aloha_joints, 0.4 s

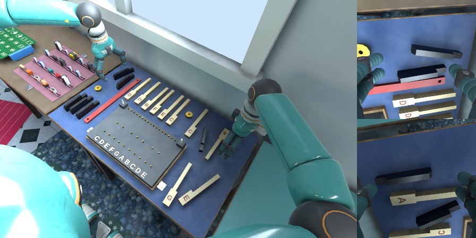R joints 114 71 -88 87 101 -81 -135, 575 -272 56, 0 1 -100, -100 9 1, 110, tips 0 -64 145, 12 63 147, -12 63 147. L joints 104 79 -73 100 -88 80 40, 559 280 65, 13 -3 -99, 98 -11 14, 90, tips 0 54 146, 12 -53 147, -12 -53 147. Torso joints 377. Base. Camera 188 -275 619, 50 29 -82, 59 -81 7
[1.811, 1.375, -1.266, 1.749, -1.540, 1.399, 0.691, 0.72, 0.000, 0.054, 0.146, 0.012, -0.053, 0.147, -0.012, -0.053, 0.147, 1.998, 1.245, -1.528, 1.523, 1.767, -1.416, -2.350, 0.88, 0.000, -0.064, 0.145, 0.012, 0.063, 0.147, -0.012, 0.063, 0.147, 0.377, 0.000, 0.000, 0.000]

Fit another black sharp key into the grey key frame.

[1.811, 1.374, -1.265, 1.750, -1.540, 1.399, 0.691, 0.72, 0.000, 0.055, 0.146, 0.012, -0.054, 0.147, -0.012, -0.054, 0.147, 1.975, 1.176, -1.519, 1.403, 1.758, -1.415, -2.413, 0.88, 0.000, -0.064, 0.145, 0.012, 0.063, 0.146, -0.012, 0.063, 0.146, 0.377, 0.000, 0.000, 0.000]
